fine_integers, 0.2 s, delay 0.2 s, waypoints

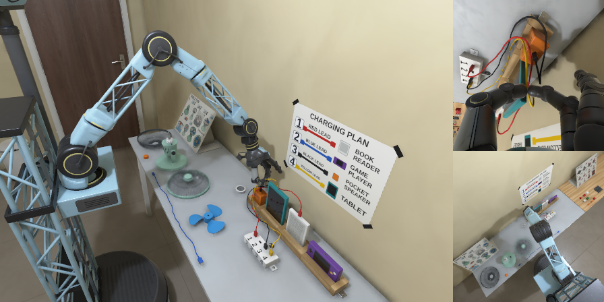R 796 -178 178, 27 -31 -91, 84 53 7, 0, tips 0 -14 158, 30 97 175, 0 8 161, -30 98 175. Base. Camera 206 -1011 940, 36 78 -52, 91 -41 2
79570,-17812,17752,13386,23866,-1919,0,0,-1360,15837,3034,9698,17535,0,766,16054,-3034,9798,17534,0,0,0

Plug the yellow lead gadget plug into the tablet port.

79389,-17475,21990,13392,23871,-1918,0,0,-606,15369,3034,9515,17629,0,-522,15332,-3034,9654,17557,-1,-4,0
